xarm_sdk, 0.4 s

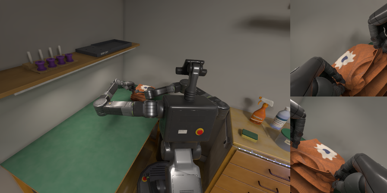R 491 169 92, 48 -8 -87, 83 -27 48, 0, tips 16 42 125, 22 54 127, 4 49 126, -13 47 122, -28 49 109. L 567 304 93, 27 -40 -88, -61 63 -48, 0, tips 16 -41 124, 22 -54 127, 2 -50 125, -12 -47 121, -28 -49 109. Base. Camera -639 358 776, 84 -12 -52, -9 -99 8
right.set_servo_cartesian([491.3, 169.1, 92.1, 151.1, -3.9, 74.0])
right.set_gripper_position(0)
right.move_thumb(15.6, 42.2, 124.9)
right.move_index(22.3, 54.3, 126.7)
right.move_middle(4.1, 48.6, 126.3)
right.move_ring(-12.5, 47.0, 121.9)
right.move_little(-27.7, 48.7, 109.5)
left.set_servo_cartesian([566.8, 304.0, 93.1, -151.3, -4.2, -138.0])
left.set_gripper_position(0)
left.move_thumb(15.5, -41.0, 123.5)
left.move_index(22.1, -54.3, 126.7)
left.move_middle(1.5, -50.2, 124.8)
left.move_ring(-12.3, -46.9, 121.1)
left.move_little(-27.9, -48.7, 109.3)
base.move(0.0, 0.0, 0.0)

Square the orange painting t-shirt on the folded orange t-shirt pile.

right.set_servo_cartesian([490.9, 169.4, 86.9, 151.2, -3.9, 74.0])
right.move_thumb(21.0, 83.5, 100.5)
right.move_index(18.5, 29.2, 114.3)
right.move_middle(5.2, 35.8, 119.1)
right.move_ring(-12.5, 47.5, 121.9)
right.move_little(-27.1, 49.5, 109.4)
left.set_servo_cartesian([566.7, 304.0, 88.5, -151.4, -4.2, -138.1])
left.move_thumb(20.9, -77.4, 101.8)
left.move_index(18.5, -28.4, 114.0)
left.move_middle(4.7, -40.6, 118.6)
left.move_ring(-12.3, -47.0, 121.2)
left.move_little(-27.8, -48.7, 109.3)
